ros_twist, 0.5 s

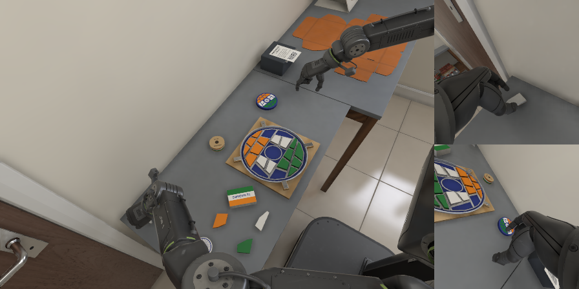R 463 -328 115, 0 0 -100, 88 48 0, 37, tips 12 5 105, 13 73 105, 5 37 62, -8 34 55, -18 33 50. L 685 328 41, 31 -16 -94, -45 -89 0, 18, tips 13 -18 104, 13 -60 106, 5 -36 62, -8 -33 56, -18 -33 50. Base. Camera 301 350 757, 39 -40 -83, -81 -58 -9

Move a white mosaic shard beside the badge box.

right_twist: {linear: {x: 0.000, y: 0.000, z: 0.000}, angular: {x: 0.00, y: 0.00, z: 0.00}}
right_gripper: {position: 0.037}
right_thumb: {thumb_x: 0.000, thumb_y: 0.000, thumb_z: 0.000}
right_index: {index_x: 0.000, index_y: 0.000, index_z: 0.000}
right_middle: {middle_x: 0.000, middle_y: 0.000, middle_z: 0.000}
right_ring: {ring_x: 0.000, ring_y: 0.000, ring_z: 0.000}
right_little: {little_x: 0.000, little_y: 0.000, little_z: 0.000}
left_twist: {linear: {x: -0.001, y: -0.001, z: -0.057}, angular: {x: 0.00, y: 0.00, z: 0.00}}
left_gripper: {position: 0.018}
left_thumb: {thumb_x: 0.000, thumb_y: 0.000, thumb_z: 0.000}
left_index: {index_x: 0.000, index_y: 0.000, index_z: 0.000}
left_middle: {middle_x: 0.000, middle_y: 0.000, middle_z: 0.000}
left_ring: {ring_x: 0.000, ring_y: 0.000, ring_z: 0.000}
left_little: {little_x: 0.000, little_y: 0.000, little_z: 0.000}
cmd_vel: {linear: {x: 0.000, y: 0.000}, angular: {z: 0.000}}
